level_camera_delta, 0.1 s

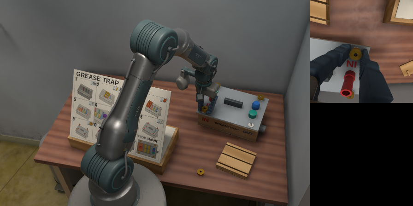R 143 1059 986, 0 100 0, -84 0 55, 27. Base. Camera 1197, -4 72 69, 100 6 0

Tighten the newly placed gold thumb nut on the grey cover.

R505501504501562500496 B500500500
